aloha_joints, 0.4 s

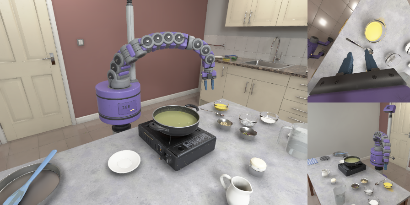R joints -20 19 -24 9 23 24 98, 430 540 185, 11 11 -99, 64 76 15, 36. Torso joints 64. Base. Camera 1213 -454 583, -77 50 -40, 54 84 0
[-0.344, 0.324, -0.418, 0.152, 0.405, 0.417, 1.718, 0.38, 0.064, 0.000, 0.000, 0.000]

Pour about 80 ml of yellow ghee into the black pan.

[-0.464, 0.401, -0.355, 0.114, 0.199, 0.411, 1.812, 0.38, 0.064, 0.000, 0.000, -0.001]
